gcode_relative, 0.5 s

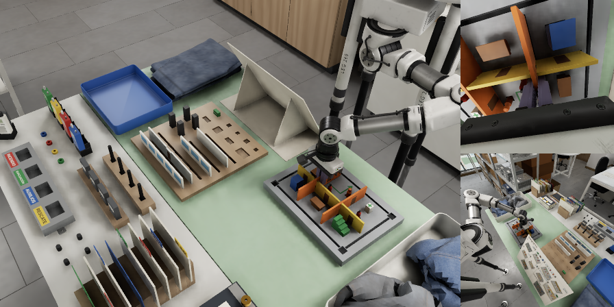R 586 38 64, -2 1 -100, -27 -96 0, 5. Base. Camera 1493 403 1138, -54 -45 -71, -64 77 0

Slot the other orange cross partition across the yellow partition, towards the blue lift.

G91 G1 X-0.7 Y0.4 Z-8.4 A-0.7 B-1.4 C0.2 S0.2
